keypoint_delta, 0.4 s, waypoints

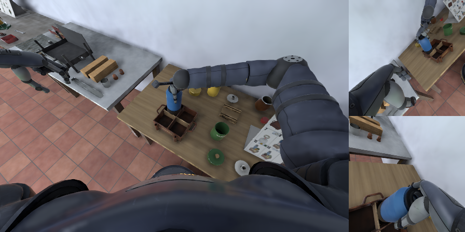R -2 501 433, 0 100 0, -15 0 99, 86, tips 15 -5 125, 21 98 126, 4 96 125, -12 92 121, -28 93 108. L -423 302 305, 0 100 1, -71 0 -71, 53, tips 15 -13 125, 24 -80 126, 7 -81 126, -10 -40 66, -22 -39 59. Base. Head -5 60. Camera 704, 0 87 50, 100 0 0

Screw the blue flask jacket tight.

R500503501428499534573499467t501528502i499485502m501484499r500500500l500500501 L500501500497499497503499504t500500500i500500500m500500500r500500500l500500500
